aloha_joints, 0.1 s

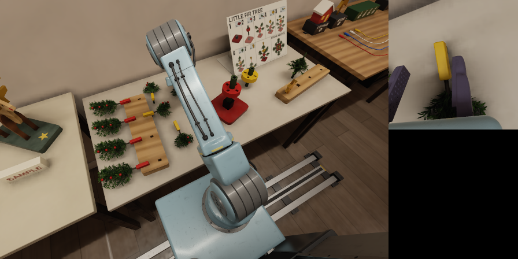R joints -4 56 -21 104 154 42 16, 716 -121 55, 82 -14 -55, -16 -99 1, 54. Torso joints 423. Base. Camera 3 152 697, 49 -25 -83, -46 -89 0
[-0.074, 0.969, -0.373, 1.821, 2.695, 0.734, 0.278, 0.75, 0.423, 0.000, 0.000, 0.000]

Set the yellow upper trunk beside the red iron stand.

[-0.020, 0.879, -0.366, 1.900, 2.606, 0.738, 0.288, 0.75, 0.423, 0.000, 0.000, 0.000]
